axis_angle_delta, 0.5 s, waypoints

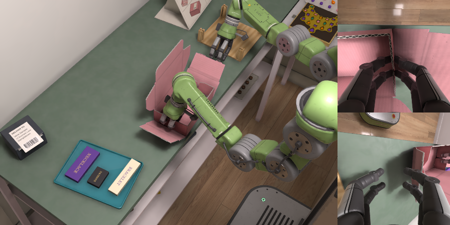R 582 -269 77, -3 54 -84, -4 84 54, 42, tips 19 -29 147, 18 29 146, -18 29 146, -18 -29 147. L 565 114 47, 19 0 -98, 1 100 1, 0, tips 19 5 146, 18 -8 146, -18 -6 145, -18 8 146. Base. Camera 58 916 1365, 33 -51 -80, -82 -57 3

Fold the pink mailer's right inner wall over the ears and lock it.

right position: 0.6 2.5 1.1; rotation: -0.86 -0.03 0.50 2.0; gripper: 4.2; index: 0.0 0.0 0.1; middle: 0.0 0.0 0.0; ring: 0.0 0.0 0.0
left position: 0.0 0.0 -0.3; rotation: 0.34 -0.94 -0.01 0.7; thumb: 0.0 -1.2 -0.6; index: 0.0 1.6 -0.8; middle: 0.0 1.4 -0.7; ring: 0.0 -1.6 -0.8
base: 0.0 0.0 0.0
